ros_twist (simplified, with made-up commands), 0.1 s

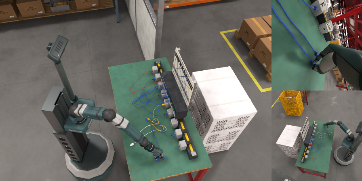R 765 -164 17, 13 -41 -90, 95 30 0, 1, tips 15 35 124, 16 57 126, 6 44 67. Base. Camera 743 -874 1874, -13 59 -80, 98 18 -2

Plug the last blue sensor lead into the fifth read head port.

twist: {linear: {x: -0.045, y: 0.001, z: 0.115}, angular: {x: 0.23, y: 0.06, z: -0.27}}
gripper: {position: 0.000}
thumb: {thumb_x: 0.005, thumb_y: -0.033, thumb_z: 0.017}
index: {index_x: -0.002, index_y: 0.021, index_z: 0.020}
middle: {middle_x: 0.000, middle_y: 0.001, middle_z: -0.014}
cmd_vel: {linear: {x: 0.000, y: 0.000}, angular: {z: 0.00}}
